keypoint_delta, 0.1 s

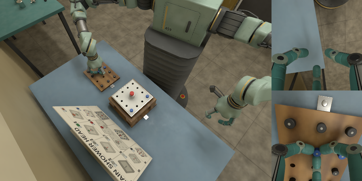R -250 804 574, 0 100 0, 93 0 37, 13, tips 0 -14 133, 13 8 133, -12 7 133. L 353 649 222, 0 100 0, 46 0 89, 39, tips 0 27 146, 24 -14 147, -24 -14 147. Base. Camera 818, -1 88 48, 100 1 0

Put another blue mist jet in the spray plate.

R500501500512500505488500496t500504496i493496494m507496494 L500500500501500504497500496t500500500i500500500m500499500 B500500500
